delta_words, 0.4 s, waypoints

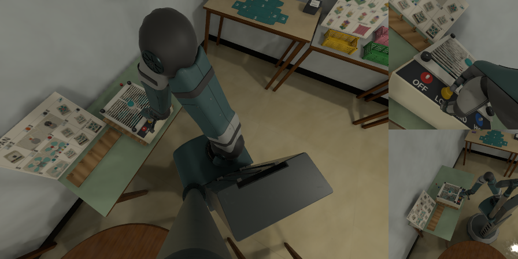R -257 695 330, -5 100 3, -85 -6 53, 16, tips 16 24 124, 15 67 123, 7 43 74. Base. Camera 1574, 0 93 36, 100 0 0

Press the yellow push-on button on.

R right 2 tipnear 2 tipright 3 open 1t500502500i501504503m500500500 B500500500
